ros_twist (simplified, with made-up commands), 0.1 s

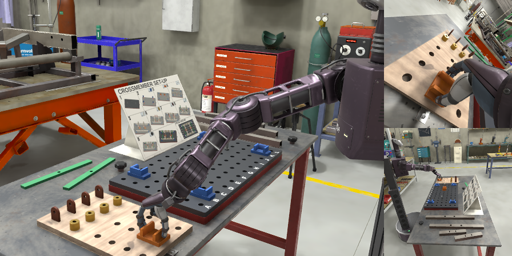R 583 74 26, 0 0 -100, 86 -51 0, 53, tips 12 6 105, 20 71 106, 5 72 105, -8 34 55, -18 33 50. Base. Camera 465 978 588, 3 -95 -31, -100 -4 3

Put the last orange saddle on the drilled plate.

twist: {linear: {x: 0.000, y: 0.000, z: 0.000}, angular: {x: 0.00, y: 0.00, z: 0.00}}
gripper: {position: 0.046}
thumb: {thumb_x: 0.001, thumb_y: 0.025, thumb_z: 0.000}
index: {index_x: 0.000, index_y: -0.028, index_z: 0.000}
middle: {middle_x: 0.000, middle_y: -0.025, middle_z: 0.000}
ring: {ring_x: 0.000, ring_y: 0.000, ring_z: 0.000}
little: {little_x: 0.000, little_y: 0.000, little_z: 0.000}
cmd_vel: {linear: {x: 0.000, y: 0.000}, angular: {z: 0.00}}
